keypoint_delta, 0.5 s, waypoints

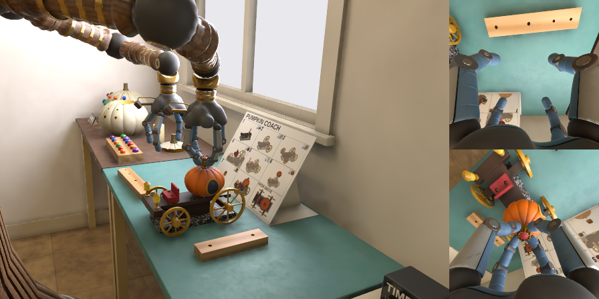R -49 356 1075, 0 100 0, 78 0 63, 25, tips 0 -22 178, 22 0 178, -1 22 178, -23 0 178. L -194 378 1337, 0 100 0, -95 0 33, 136, tips 0 78 179, 77 0 179, -1 -78 179, -78 1 179. Base. Camera 546, 1 29 96, 100 -3 0

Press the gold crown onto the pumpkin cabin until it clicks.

R500506499514500511488500490t500534475i453500461m500454463r547499462 L500500500496500501504500498t500500500i500500500m500499500r500500500 B500500500
